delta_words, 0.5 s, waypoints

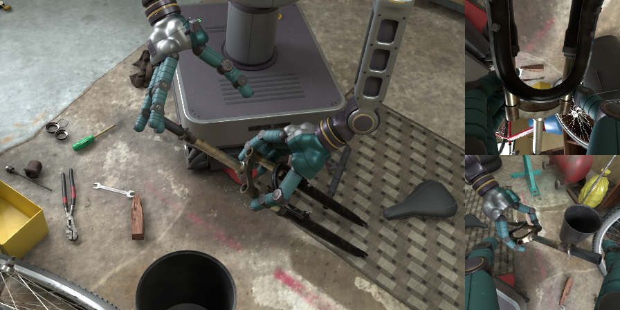R 0 888 909, 48 61 -63, -78 -3 -62, 202, tips 0 -120 232, 37 164 206, 0 144 221, -37 174 196. L 145 1101 843, -65 76 -3, 4 -1 -100, 111, tips 0 75 232, 37 -62 234, 0 -64 234, -37 -72 234. Camera 1402, 5 76 65, 100 -7 0

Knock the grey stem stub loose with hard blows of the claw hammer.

R right 1 up 1 cw 1 tipleft 3t500500500i500500501m500474514r500491510 L right 2 up 6 near 1 tipleft 1 close 15t500479498i500506500m500508500r500513500
